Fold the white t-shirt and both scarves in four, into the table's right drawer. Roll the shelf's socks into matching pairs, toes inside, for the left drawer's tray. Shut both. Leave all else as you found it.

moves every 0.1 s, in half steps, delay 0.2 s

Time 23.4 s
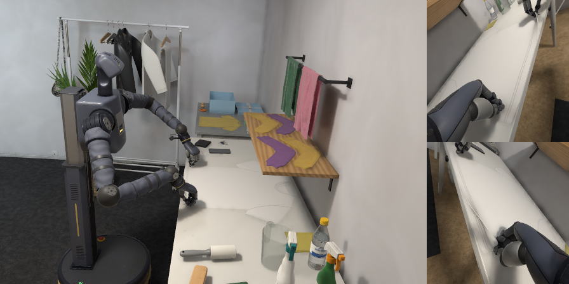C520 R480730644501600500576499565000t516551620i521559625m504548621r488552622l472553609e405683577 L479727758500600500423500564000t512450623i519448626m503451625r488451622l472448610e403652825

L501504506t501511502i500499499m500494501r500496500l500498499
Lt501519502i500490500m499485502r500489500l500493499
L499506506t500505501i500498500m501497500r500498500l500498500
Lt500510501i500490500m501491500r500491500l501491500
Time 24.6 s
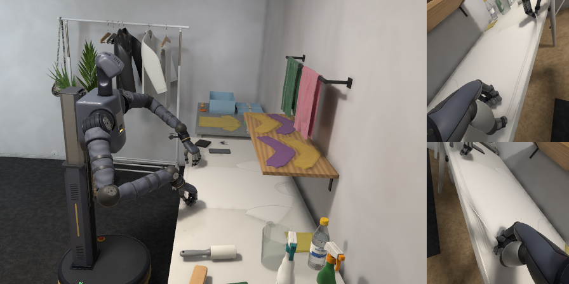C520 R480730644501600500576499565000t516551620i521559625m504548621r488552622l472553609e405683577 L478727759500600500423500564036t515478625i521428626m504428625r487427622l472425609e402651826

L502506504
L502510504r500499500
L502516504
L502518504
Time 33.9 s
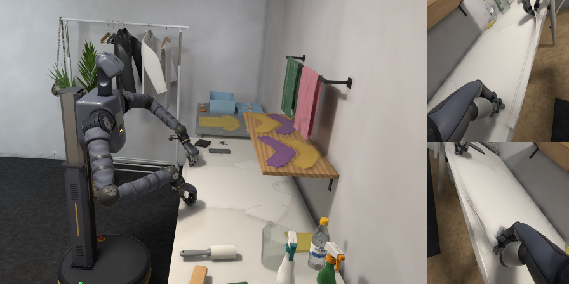C520 R480730644501600500576499565000t516551620i521559625m504548621r488552622l472553609e405683577 L478728759500600500423501564000t514444621i523449626m503450626r487453622l473451610e401651826

L488510503490486481500t500522503i498492500m499491500r501493499l500489500
L488510503490486479500t500517504i500495502m500496501r500496500l500496500
L488508503488486477500t500525503i500486502m499487501r500489500l501490500
L488510501488484477500t499519504i501492502m499493502r499495500l500497500
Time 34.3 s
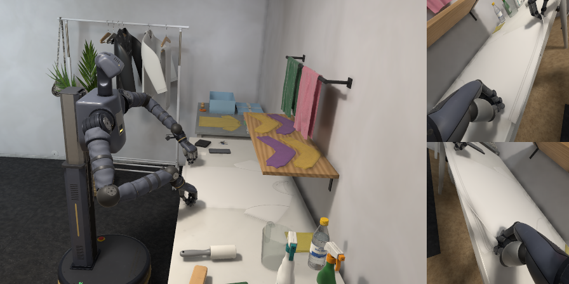C520 R480730644501600500576499565000t516551620i521559625m504548621r488552622l472553609e405683577 L476726759513599495419513557000t514447619i522448624m504447624r488446621l472442610e394650828

L488512501490484479500t499523503i501486502m500489501r500490500l500492500
L488514503490484479500t500506501i500497500m500497500r500497500l500497500
L485514505490484477500t501510501i499491500m501491500r500491500l501491500
L483512504490482477500t501502501i499499499m500497500r500498500l500497499
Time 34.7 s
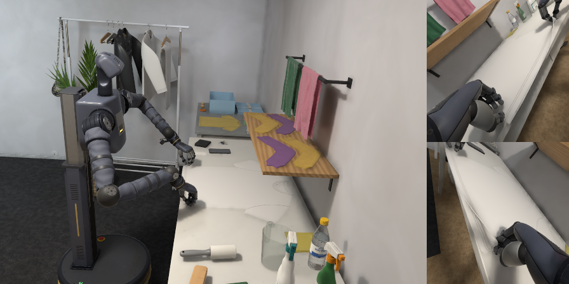C520 R480730644501600500576499565000t516551620i521559625m504548621r488552622l472553609e405683577 L473727759529595490417530546019t513470623i523436627m503437626r487436621l472435610e385656828

L484510502490482477500t501507500i499492499m500492499r500492500l500492499
L486510503488484475500t500502500i499498499m500498499r500498500l500498500
L488512503488484475500t501506500i499494499m501493499r500493500l500493500
L488512503490484475500t501503500i499497499m501497500r500497500l500497500e430580437
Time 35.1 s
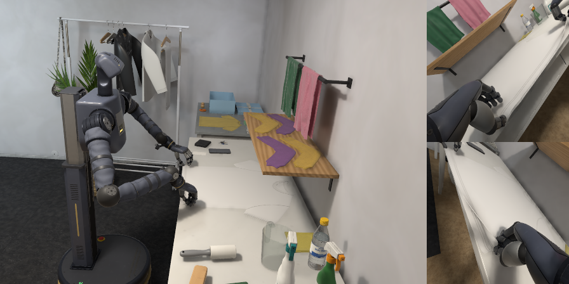C520 R480730644501600500576499565000t516551620i521559625m504548621r488552622l472553609e405683577 L471728758545588487418547533031t514476624i522430626m503430625r487430622l472428609e370669822

L490510501490484475500t501506501i500494500m500494501r500494500l500494500e429580421
L490512501490486477500i500496500m500497500e424584396
L488516503492486479500t500506500i500495500m500495500r500495500l500495500e427578380
L483524508494484483500e472526453
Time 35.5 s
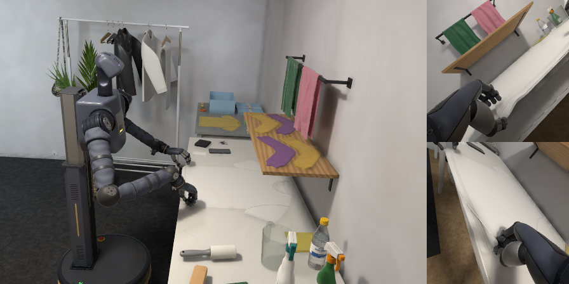C520 R480730644501600500576499565000t516551620i521559625m504548621r488552622l472553609e405683577 L468730759561578487424562519042t515481624i521425625m504425625r487424622l472422609e349688803

L487518505495488485500
L493514507497498490500t500501500
L495520510
L495524506500500500500
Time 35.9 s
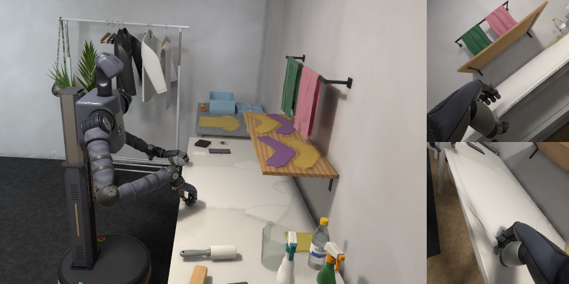C520 R480730644501600500576499565000t516551620i521559625m504548621r488551622l472553609e405683577 L467730758570570490430571510050t515486624i521421625m504421625r487421622l472419609e348688801

L496528504
L499530506
L499530506
L500530504
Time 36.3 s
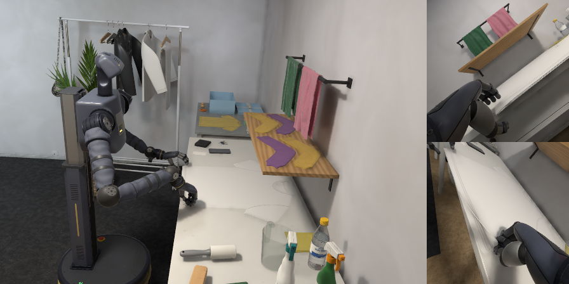C520 R480730644501600501576499565000t516551620i521559625m504548621r488551622l472553609e405683577 L466733758571570490431571510050t515486624i521421625m504421625r487420622l472419609e350688802

L498526504
hold
hold
hold
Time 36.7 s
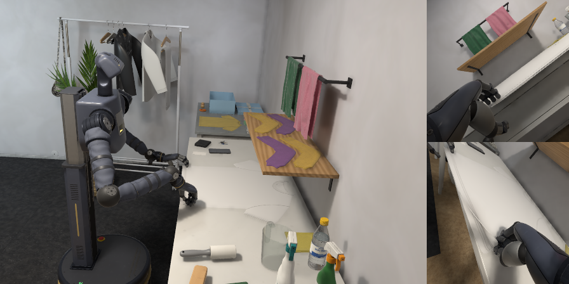C520 R480730644501600501576499565000t516551620i521559625m504548621r488551622l472553609e405683577 L466736758571570490431572510051t515486624i521419625m504420625r487420622l472419609e351689803

Li500502500
hold
Li500503500
hold
hold
Lm499501500
Li500503500
Li500504500
Lm500501500
hold
hold
hold
Li500504500
Lm501501500
hold
Li500505500
hold
hold
hold
hold
Li499505500
Lm499500500
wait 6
Li500505499
hold
hold
hold
hold
Li501504500m501500500
hold
Lm501499500
hold
hold
Lm499500500
Li499505500
Lt500497500i499503500m500503500r500502500l500502500
Lt501492500i499505500m500502500r500505500l500505500
L498512504t500498500i500501500m500502500r500502500l500503500
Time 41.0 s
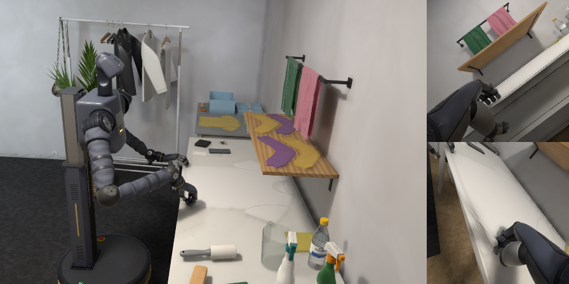C520 R480730644501600501576499565000t516551620i521559625m504548621r488551622l472553609e405683577 L467736758571569490431572510050t515486624i521421625m504421625r487421622l472419609e351689803

L496510504t500494500i500505500m500502500r500505500l500504500
L496510504t501481496i500512498m500507499r500504500l500504500
L496508504t500497500i500505500m500505500l500503500
L496508504t500499501i500501500m500505500r500504500l500504500
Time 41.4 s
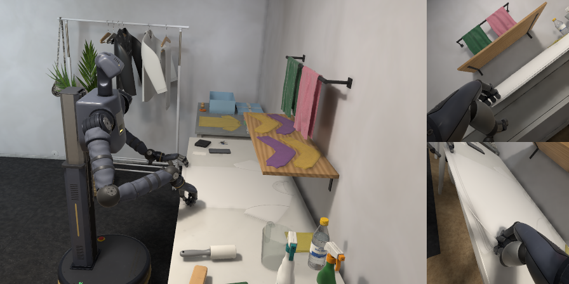C520 R480730644501600501576499565000t516551620i521559625m504548621r488551622l472553609e405683577 L466736758571570490431572510039t515477624i521422625m504423625r487426622l472424609e351688802

Lt499506502i500498500m500505500
L495508506t500495499i500504499m500502499
Lt500498500i500503500m500503500r500503500l500503500
L498506504t500497500i500507500m500506499r500504500l500505500
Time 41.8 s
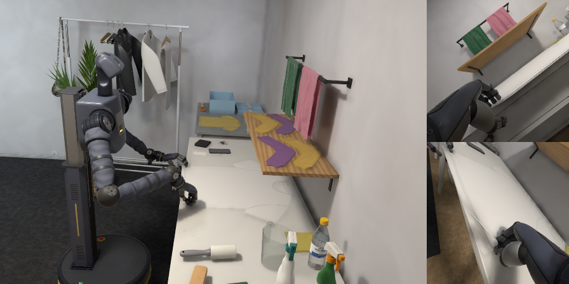C520 R480730644501600501576499565000t516551620i521559625m504548621r488551622l472553609e405683577 L466735758571570490431572510035t515475624i521424625m504426626r487430622l472428609e350688802

Li500509501m500505500r500504500
L500506504t500497500i500507500m500506500r500505500l500504500
Li500506500m500505500r500503500
L499508506t500496500i500508499m500505500r500504500l500504500e480524462
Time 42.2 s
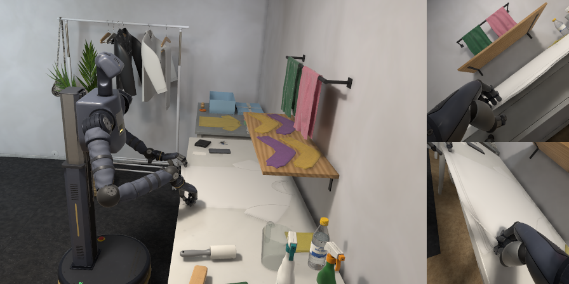C520 R480730644501600501576499565000t516551620i521559625m504548621r488551622l472553609e405683577 L466734758571570490431572510026t515472624i521430626m504431625r487434622l472433609e350688802

L499508506m500506499
L500508504t500497500i500507499m500506499r500504500l501505500
Lt500496500i500507500m500506500
L499510506t500496500i500506500m500505500r500504500l500504500
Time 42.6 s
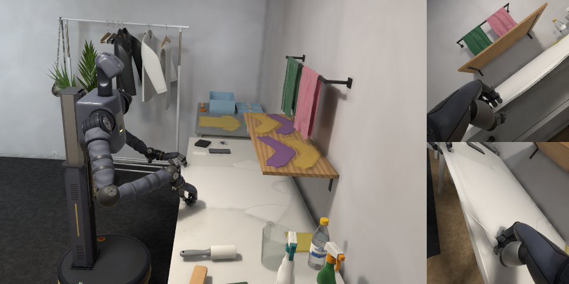C520 R480730644501600501576499565000t516551620i521559625m504548621r488551622l472553609e405683577 L466733758571570490431571510017t515468624i521435626m504436625r487439622l472437609e349689801

L499510506t500496500i500507500m500506500r500503500
L499510506t501489496i499510497m500505498r500505500l500504500
L499510506t503472488i499519493m501509496r500505500l500505500
Lt506460476i498526487m501513493r500505500
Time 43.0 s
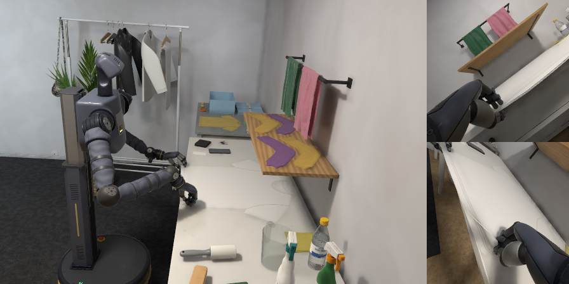C520 R480730644501600501576499565000t516551620i521559625m504548621r488551622l472553609e405683577 L467732758571570490431572510007t516462624i521440626m504441626r487443622l472441609e349689801

L497512506t505464478i499525488
hold
Lt505466478l500501500
Li499526488m501512495r500501500
